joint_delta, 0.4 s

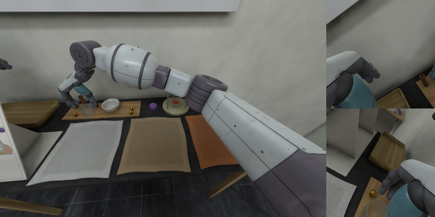R joints 116 1 -73 80 83 -68 -10, 701 342 73, 1 0 -100, 8 100 0, 74, tips 21 11 153, 30 105 155, 5 105 155. L joints 80 68 0 105 71 -102 15, 659 558 259, 0 0 -100, -100 0 0, 119, tips 21 13 152, 30 -130 154, 6 -130 154. Torso joints 276. Base. Head -5 42. Camera 262 -7 411, 74 -6 -67, -9 -100 0

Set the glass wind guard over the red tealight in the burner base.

R491504486502496516497501t500500500i500500500m500500500 L501500499500500500500500
